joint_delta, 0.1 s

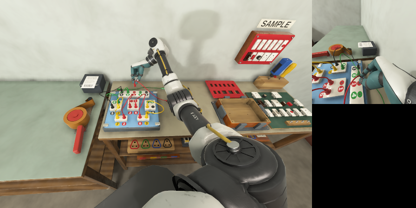R joints 55 29 63 69 -100 -16, 590 -309 124, -28 49 -83, 86 51 1, 0, tips 15 37 125, 17 53 126, 7 44 67, -10 42 60, -21 40 54. Torso joints 284. Base. Head -38 46. Camera 96 -54 578, 48 -42 -77, -61 -79 5

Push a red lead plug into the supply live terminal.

R476491522497507513501t501507498i501492498m500500500r500500500l501500500 B500500500
